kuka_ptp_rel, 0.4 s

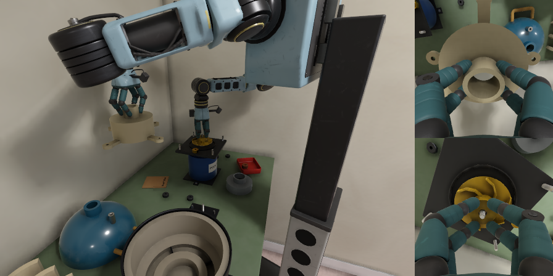R joints 37 22 -66 93 42 -91 -78, 410 -61 217, 0 -1 -100, -74 67 0, 9, tips 20 -13 128, 19 12 128, -19 11 128, -19 -14 129. L joints 61 54 -62 106 75 -98 -34, 466 245 396, 0 0 -100, -17 99 0, 30, tips 18 23 130, 19 -23 130, -19 -24 130, -19 24 130. Torso joints 930. Base. Camera -152 631 594, 56 -73 -40, -80 -61 -1

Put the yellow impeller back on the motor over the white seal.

R: PTP_REL {A1 -0.03, A2 -0.15, A3 -0.06, A4 -0.36, A5 -0.07, A6 0.21, A7 -0.11}
R: GRIP(0.0)
R: SET_thumb({thumb_x 0.9, thumb_y -12.1, thumb_z 5.1})
R: SET_index({index_x 0.0, index_y 16.0, index_z 9.0})
R: SET_middle({middle_x 0.0, middle_y 17.1, middle_z 8.1})
R: SET_ring({ring_x 0.0, ring_y -17.0, ring_z 8.0})
L: PTP_REL {A1 0.03, A2 -0.08, A3 -0.02, A4 -0.17, A5 -0.01, A6 -0.01, A7 -0.09}
L: GRIP(14.5)
L: SET_ring({ring_x -1.0, ring_y 0.0, ring_z 0.0})
